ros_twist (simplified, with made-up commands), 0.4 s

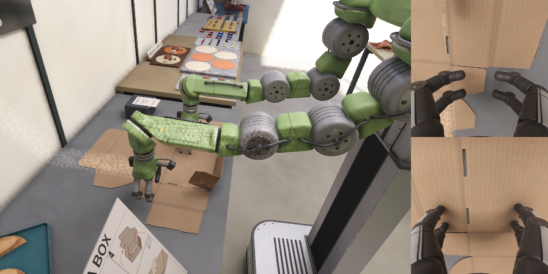R 583 -150 15, 1 0 -100, 5 100 0, 126, tips 18 -71 146, 18 71 146, -18 71 147, -18 -71 147. L 668 168 39, -1 -7 -100, 3 100 -7, 46, tips 18 31 131, 18 -31 130, -18 -31 130, -18 31 130. Base. Camera 471 764 697, 4 -81 -58, -99 -9 7

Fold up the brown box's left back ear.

right_twist: {linear: {x: 0.000, y: 0.000, z: 0.000}, angular: {x: 0.00, y: 0.00, z: 0.00}}
right_gripper: {position: 0.111}
right_thumb: {thumb_x: 0.000, thumb_y: 0.000, thumb_z: 0.000}
right_index: {index_x: 0.000, index_y: 0.000, index_z: 0.000}
right_middle: {middle_x: 0.000, middle_y: 0.000, middle_z: 0.000}
right_ring: {ring_x: 0.000, ring_y: 0.001, ring_z: -0.002}
left_twist: {linear: {x: 0.004, y: 0.005, z: -0.009}, angular: {x: 0.01, y: 0.00, z: -0.02}}
left_gripper: {position: 0.045}
left_thumb: {thumb_x: 0.000, thumb_y: 0.000, thumb_z: 0.000}
left_index: {index_x: 0.000, index_y: 0.000, index_z: 0.000}
left_middle: {middle_x: 0.000, middle_y: 0.000, middle_z: 0.000}
left_ring: {ring_x: 0.000, ring_y: 0.000, ring_z: 0.000}
cmd_vel: {linear: {x: 0.000, y: 0.000}, angular: {z: 0.000}}
